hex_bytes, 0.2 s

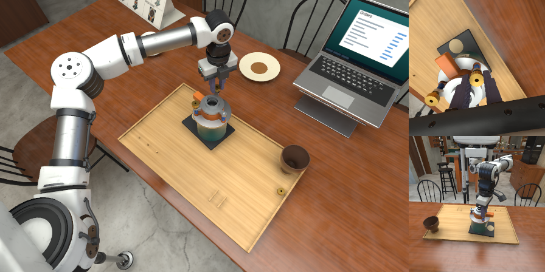R 30 601 543, 0 100 0, 90 0 44, 23. Base. Camera 1537, -2 86 51, 100 2 0

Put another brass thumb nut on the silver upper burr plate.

80A8018057FB800B01D84800800800
